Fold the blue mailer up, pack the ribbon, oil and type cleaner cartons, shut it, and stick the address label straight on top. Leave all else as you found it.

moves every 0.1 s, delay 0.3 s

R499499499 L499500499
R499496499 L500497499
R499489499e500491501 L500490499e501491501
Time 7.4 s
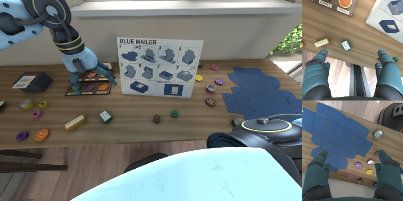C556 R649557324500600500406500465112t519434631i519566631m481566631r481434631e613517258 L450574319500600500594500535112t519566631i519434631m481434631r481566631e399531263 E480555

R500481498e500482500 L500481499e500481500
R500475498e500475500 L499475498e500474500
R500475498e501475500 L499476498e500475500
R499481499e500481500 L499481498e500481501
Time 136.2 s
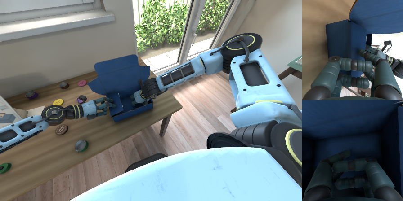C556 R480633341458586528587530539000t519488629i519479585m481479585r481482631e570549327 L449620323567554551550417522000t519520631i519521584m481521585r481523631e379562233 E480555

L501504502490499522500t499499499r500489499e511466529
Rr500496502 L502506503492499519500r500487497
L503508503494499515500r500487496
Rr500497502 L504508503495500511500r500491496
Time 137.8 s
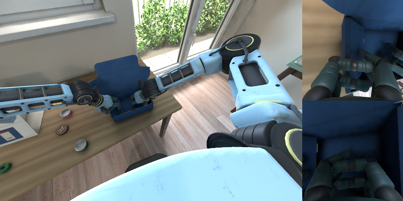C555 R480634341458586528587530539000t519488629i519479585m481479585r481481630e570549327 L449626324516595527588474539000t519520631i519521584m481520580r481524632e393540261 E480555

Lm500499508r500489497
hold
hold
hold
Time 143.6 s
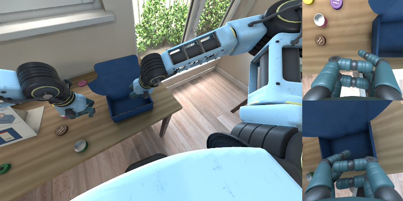C556 R485600325474592531596522516000t519488629i519479585m481479585r481481631e574528320 L424599298486598516593507536000t518520631i519521584m481521584r481521632e385527235 E480555

R480498472495517493500 L444500464499502498500e494552432
R481498472495517493500 L445499462499502499500
R481498473495517494500 L447499459500502499500
R481497473495517494500 L450499456500502499500
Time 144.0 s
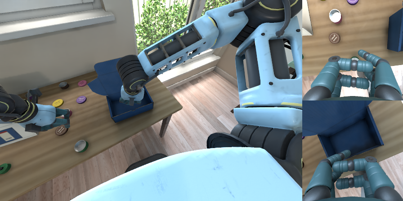C556 R479599317486595529599515497000t519488629i519479585m481479585r481481631e557523320 L407599287490598518594504533000t518520631i519521584m481521584r481521632e378546210 E480555

R482497473495517494500 L454499454500502499500
R483497474495516495500 L459499454499502499500e525538459
R485498478495514495500 L466500458499502499500
R490499485497510497500 L477500469
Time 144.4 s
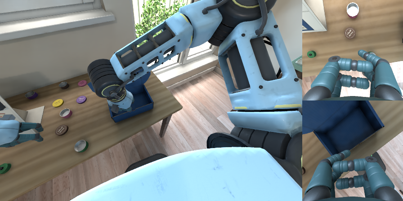C556 R472598306501597524596505473000t519488629i519479585m481479585r481481631e542522318 L388598271493598519595501530000t518520631i519521584m481521584r481521632e384562189 E480555

R495500491498506498500 L487500481499501500500
R499500496 L494500491
hold
L500500498
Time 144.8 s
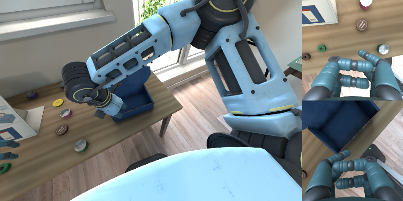C556 R469598301508598520593500462000t519488629i519479585m481479585r481481631e534522316 L381598262495598519596499528000t518520631i519521584m481521584r481521632e391571181 E480555

R501500499
hold
hold
hold
R502500500 L502499499
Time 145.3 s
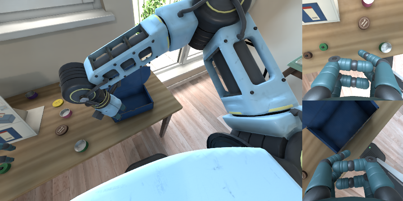C556 R468598301508598519592500462000t519488629i519479585m481479585r481481631e533522315 L380598261495598519596500528000t518520631i519521584m481521584r481521632e391571180 E480555

R503500500 L503498499
hold
hold
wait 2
E508500
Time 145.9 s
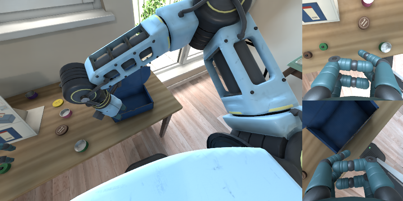C556 R469598301508598519592500462000t519488629i519479585m481479585r481481631e534522315 L380598261495598519596500528000t518520631i519521584m481521584r481521632e391571180 E480555

E532500
E565500
E598500
E618500
E621500
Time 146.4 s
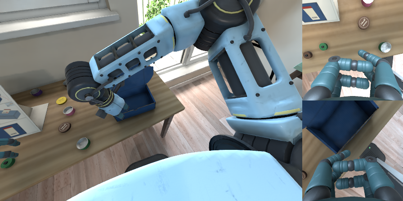C556 R479598305511598518586500449000t519488629i519479585m481479585r481481631e545522310 L385598279498598519599500514000t518520631i519521584m481521584r481521632e384571197 E488555

E603500
E570500
hold
hold
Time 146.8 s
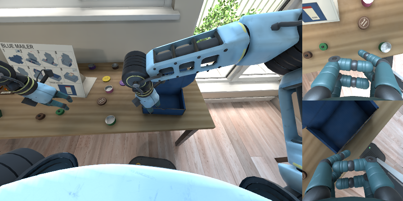C556 R514598308518598511553500415000t519488629i519479585m481479585r481481631e575522282 L418598327507598518594500467000t518520631i519521584m481521584r481521632e380571255 E515555

hold
hold
hold
hold
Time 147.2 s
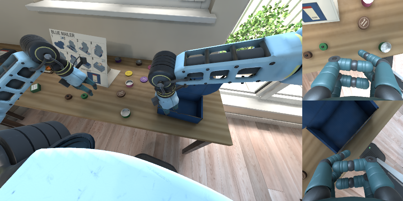C556 R520598307519598510546500411000t519488629i519479585m481479585r481481631e579522276 L427598334508598518591500459000t518520631i519521584m481521584r481521632e382571265 E520555

hold
B500501500
B499504500
B499508500
L499500499 B499513500
B498517500
B497520500
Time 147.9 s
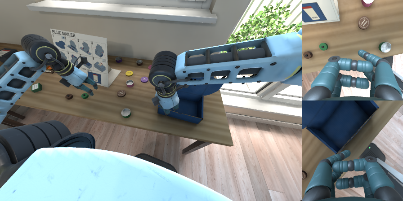C556 R520598307518598510545500411000t519488629i519479585m481479585r481481631e578522276 L427598334508598518591500459000t518520631i519521584m481521584r481521632e382571265 E520555

B497523500
R501499498 B497527500
B496531500
B496534501
